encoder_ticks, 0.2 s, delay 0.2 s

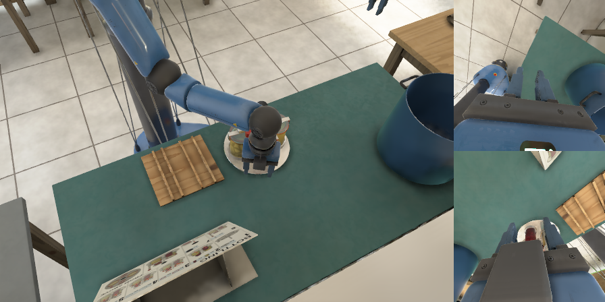R joints 1 23 80 1 -103 63, 571 -219 211, 0 1 -100, -90 -44 0, 56. L joints 35 49 51 0 -100 -139, 589 568 307, 0 0 -100, 97 -25 0, 28. Torso joints 816. Base. Camera 765 -653 1013, -32 45 -83, 82 57 0
2057,2307,2961,2058,874,2769,56,2441,2610,2623,2046,912,469,28,816,0,0,2048

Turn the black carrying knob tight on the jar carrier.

done
